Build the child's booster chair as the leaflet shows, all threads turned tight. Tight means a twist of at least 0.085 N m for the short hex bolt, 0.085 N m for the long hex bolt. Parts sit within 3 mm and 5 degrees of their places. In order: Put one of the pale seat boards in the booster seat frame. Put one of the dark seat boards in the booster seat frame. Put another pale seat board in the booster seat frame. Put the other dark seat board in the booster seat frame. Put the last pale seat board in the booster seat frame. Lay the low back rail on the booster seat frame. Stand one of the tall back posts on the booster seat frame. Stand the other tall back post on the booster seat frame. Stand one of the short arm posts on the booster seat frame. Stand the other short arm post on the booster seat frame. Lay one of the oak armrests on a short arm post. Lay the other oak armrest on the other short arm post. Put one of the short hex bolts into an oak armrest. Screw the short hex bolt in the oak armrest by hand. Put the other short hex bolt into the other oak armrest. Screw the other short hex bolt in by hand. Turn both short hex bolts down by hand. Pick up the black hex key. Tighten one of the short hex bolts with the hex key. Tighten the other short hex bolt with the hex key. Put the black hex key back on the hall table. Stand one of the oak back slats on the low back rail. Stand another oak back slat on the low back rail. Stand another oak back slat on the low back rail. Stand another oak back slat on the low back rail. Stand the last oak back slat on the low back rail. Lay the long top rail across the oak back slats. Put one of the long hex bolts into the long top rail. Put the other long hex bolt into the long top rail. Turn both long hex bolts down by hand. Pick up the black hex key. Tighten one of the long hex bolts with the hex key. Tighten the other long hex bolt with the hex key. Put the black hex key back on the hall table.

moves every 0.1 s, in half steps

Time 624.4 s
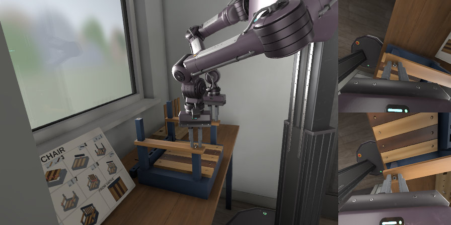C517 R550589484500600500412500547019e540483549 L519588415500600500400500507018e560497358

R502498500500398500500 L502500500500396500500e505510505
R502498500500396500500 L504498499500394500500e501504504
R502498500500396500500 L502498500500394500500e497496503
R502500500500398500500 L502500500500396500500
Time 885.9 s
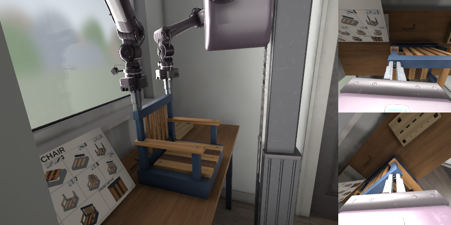C517 R496556508500600500592500540008e548460553 L465556440501600500558500582008e462438383

R501498498500602500500 L501498496500602500500
R501498498500602500500 L501498496500602502500e501498506
R501498498500602500500 L501498498500602502500e498508499
R503498497500602500500 L501498498500602500500
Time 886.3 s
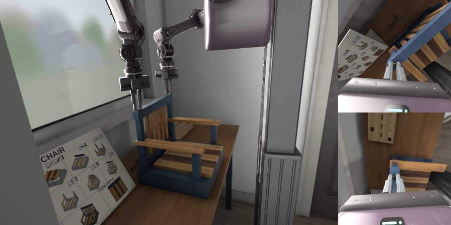C517 R496556508500600500594500465009e548461553 L465556440500600499598500518009e462437383

R503498497500604500500 L501498498500602500500e501500504
R501498498500602500500 L503498497500602500500e498504500
R501498498500602498500 L501498498500602500500e498506499
R501498498500592500500 L501498498500590500500
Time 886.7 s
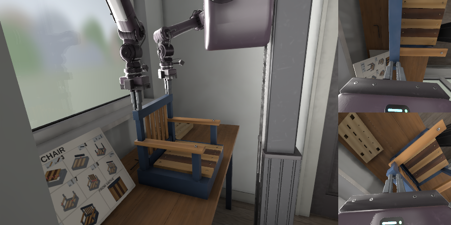C517 R496556508500600500550500414009e549463553 L465556440500600499588500452009e462437384

R501498498500570500500 L501498496500570500500
R503498497500544500500 L503498497500546500500e500500500
R503498497500520500500 L503498497500520500500
hold
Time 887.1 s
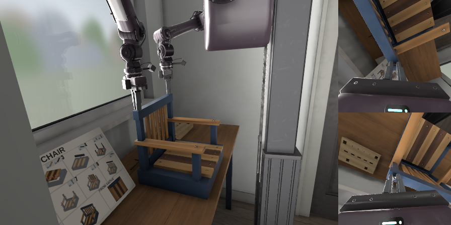C517 R496556508500600500506499400009e549464553 L465556440499600500557500418009e462437384

hold
R501498498500500500510 L501498498500500500510
L501498498500500500509
hold
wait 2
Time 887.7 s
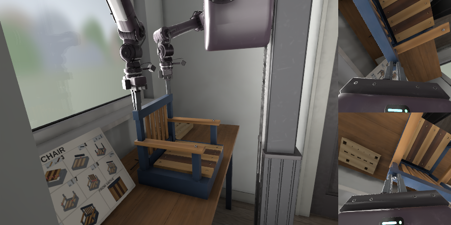C517 R496556508500600499506499400019e549464553 L465556440499600499557500418009e462437384

hold
hold
hold
R501498498500498500500 L503500497502498500500
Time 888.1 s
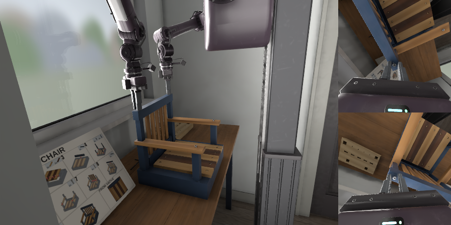C517 R496556508500600499506499400019e549464553 L465556440499600499557500418018e462437384

R501498498500488500500 L501500498502490500500
R501498496500476500500 L501498496500478500500
R501498496500462502500e493494498 L501498496500462500500
R501498498500448502500 L503500497500448500500
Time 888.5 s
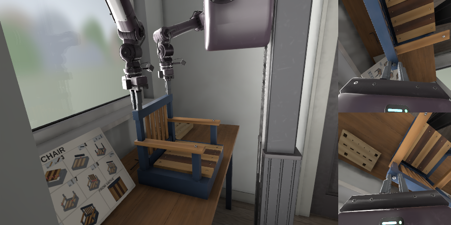C517 R496556508500600499524499403019e549463553 L465556440500600500571500429018e462438383

R504500499500426500500 L502500500500424500500
R503500497500404500500 L501500498500404500500
R501498498500394500500e489494497 L501498496500396500500
R501498498502392500500 L501498498500392500500
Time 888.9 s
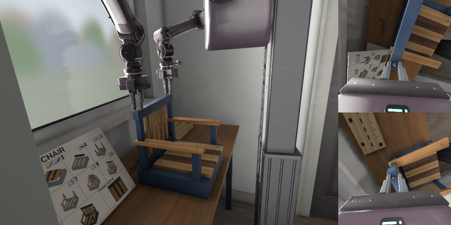C517 R496556508500600499573499432019e549462553 L465556440500600500598500479018e460444379

R501498498500392502500 L501500498500392500500
R501498498500392500500e495490495 L501500498500392500500e495524487
R501498498500392500500 L503498497500392500500
R501498498500392500500 L503498497500394500500
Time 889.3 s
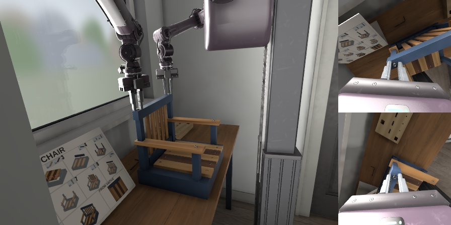C517 R496556508501600500600499507019e548461553 L465556440501600500582500558018e458450376

R503498497500392500500 L501500498500392500500
R501498498500392502500e491490498 L501500498500392500500
R501498498500392502500 L501498498500392500500
R501498498500392500500 L501498498498392500500e497522495
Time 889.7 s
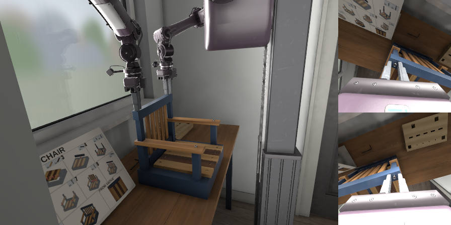C517 R496556509500600500553500585019e547459553 L465556440501600500502500600018e458457373

R503500497500392500500 L501500498498394500500
R501498498500392500500 L501500498500394500500e498516499
R501498498500392500500 L501500498500392500500e498500500
R501498498500392500500 L503498497500392500500
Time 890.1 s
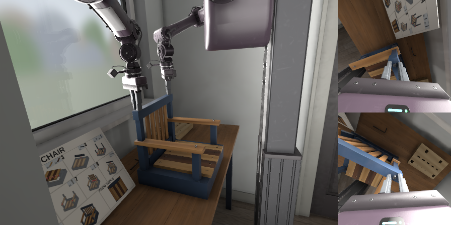C517 R496556509500600500484500599019e547458553 L465556440501600500436500577018e458460372

R501498498500392500500e493488498 L503498497500392502500e500496506
R501498496500394502500 L501498496500392500500
R501498498500392502500 L501498498500392500500e500498502
R503498497500392500500 L501500498500392500500e497496505
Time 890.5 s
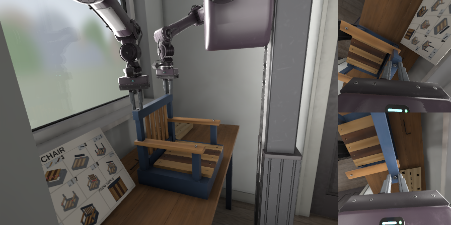C517 R496556508499600500411499546019e547456553 L465556440500600500400500494018e458460372

R501498498500392500500 L501498498500394500500e500500502
R501498498500396500500 L501498498500396500500e501496504
R501498498500416500500 L501500498500414500500
R503500497500440500500 L501498498500440500500
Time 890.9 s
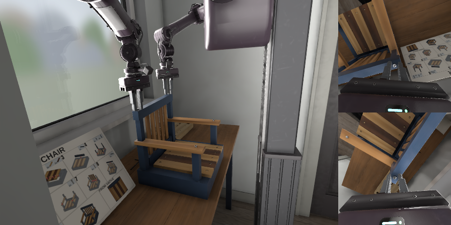C517 R496556509500600500404499473019e546454552 L465556440500600500431500428018e458460372

R501500498500466500500 L501498498500468500500
R501498496
hold
R501498498
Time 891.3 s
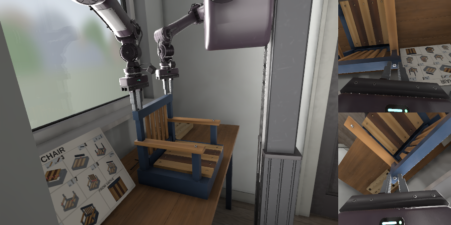C517 R496556508500600499409499459019e546454552 L465556440500600500442500419018e458461372

R501498498500500500481 L503500497502500500482
hold
L501498496
hold
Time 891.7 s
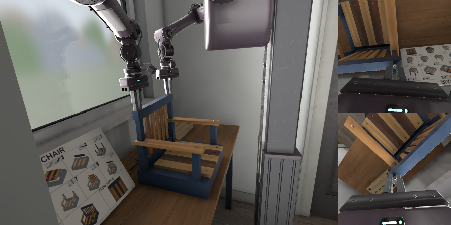C517 R496556508500600499409499459009e546454552 L465556440500600500442500418009e458461371

hold
hold
R501498498502504500500 L501498498500504500500
R501498498502522500500 L501498498500522500500e498488507
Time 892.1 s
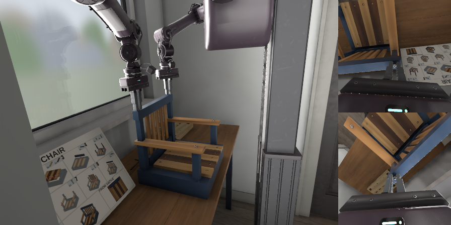C517 R496556508500600500408500460009e546454552 L465556440500600500441500419009e458461371

R501498498500546500500 L501498498500544502500
R501498498500572500500e498498500 L501498498500570502500
R501498498500590502500 L501498498500592500500
R501498498500600502500 L501498498500600500500
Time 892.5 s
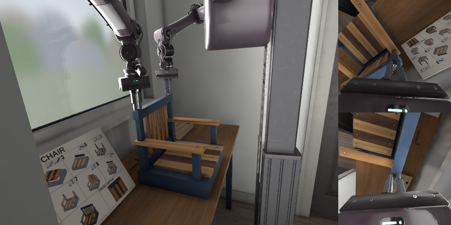C517 R496556508500600500400500509009e546455552 L465556440500600500409500458009e458457373

R503498497500602500500 L503498497500602500500e502474516
R503498497500602500500 L503498497500602500500
R501498498500602500500 L501498498500604500500
R501498498500602500500 L501498496500602500500e503474514
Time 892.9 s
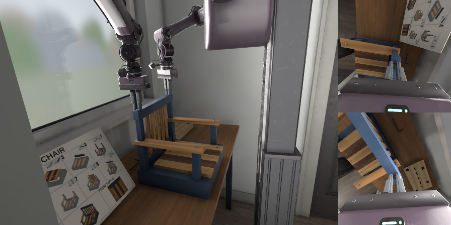C517 R496556508500600500443500582009e547457553 L465556440501600500410501543009e458452375

R503498497500602500500e491502496 L501498498500602502500
R503498497500602500500 L503498495500602502500
R501498498500602500500 L503498495500602500500
R501498498500604500500 L501498498500602500500e506472517
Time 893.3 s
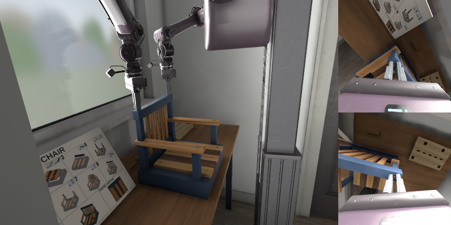C517 R496556508500600500518500598009e547458553 L465556440500600500466500594009e459446378

R501498498500604500500 L501498498500602500500
R501498498500602500500 L503498497500602500500
R501498498500602500500e493504498 L503498497502602500500e511470520
R501498498502602500500 L501498496500602500500
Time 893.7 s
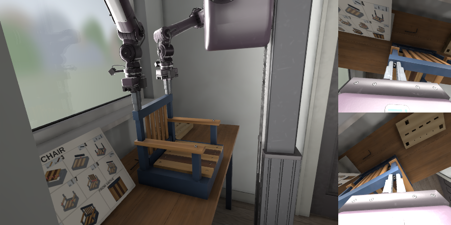C517 R496556509500600500576500565009e548460553 L465556440500600500532500595009e461439382

R503498497502602500500 L501498496500604500500e504490509
R501498498500602500500 L501498498500604500500e501498504
R501498498500602500500 L501498498500602500500e499502502
R503498497500602500500 L501498498500602500500e498506499
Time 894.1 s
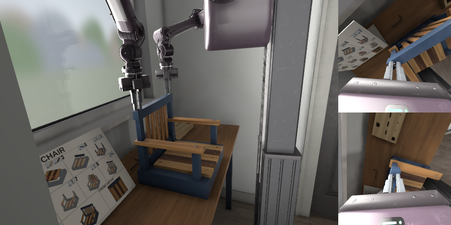C517 R496556508500600500599500484009e548461553 L465556440500600499594500535009e462437384

R503498497500602500500 L501498498500602500500e500500502
R503500497500602500500 L503498497500602500500e500500502
R501500498500604500500 L501498498500602500500e501498504
R501500498500602500500 L501498498500602500500e498504500
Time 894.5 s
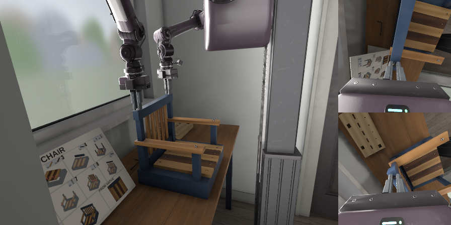C517 R496556508500600500558500419009e549462553 L465556440500600499591500459009e462437384

R501498498500598500500 L501498498500598500500
R501498498500580500500 L501498498500580500500e498506499
R501498498500558500500 L503498495500558500500
R503498497500532500500 L503498495500532498500
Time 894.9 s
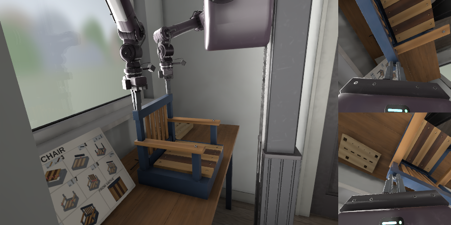C517 R496556508500600500509500400009e549463553 L465556440499600500558500418008e462437383

hold
R501498498500502500500
hold
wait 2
R503498497500500500513 L501498498500500500514
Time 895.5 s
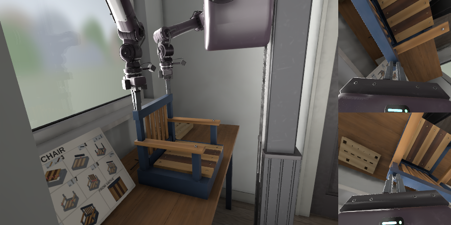C517 R496556508500600499507499400009e549463553 L465556440500600500556500417008e462437384

hold
hold
hold
hold
